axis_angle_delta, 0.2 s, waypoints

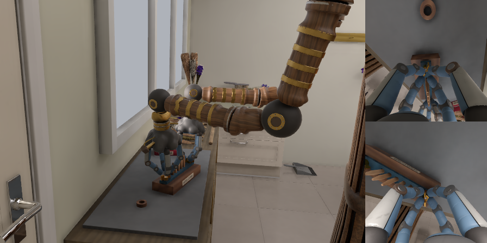R 609 -75 80, -1 19 -98, -32 -93 -18, 19, tips 0 -21 177, 17 0 175, 0 18 175, -20 -1 177. L 603 135 96, 1 -19 -98, 77 63 -12, 18, tips 0 20 176, 17 0 174, 1 -17 175, -17 0 174. Base. Camera 67 1138 568, 41 -88 -24, -90 -43 3

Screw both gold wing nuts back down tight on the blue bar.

right position: 0.1 -0.1 0.0; rotation: -0.13 0.15 -0.98 2.1; gripper: 0.2; thumb: 0.0 0.7 -0.4; index: -0.9 0.0 -0.5; middle: -0.1 -0.8 -0.5; ring: 1.1 0.1 -0.6
left position: 0.0 0.0 0.8; rotation: -0.01 0.19 0.98 13.7; gripper: 0.8; thumb: 0.0 -0.4 -0.2; index: -0.5 0.0 -0.2; middle: 0.0 0.6 -0.3; ring: 0.5 0.0 -0.2
base: 0.0 0.0 0.0
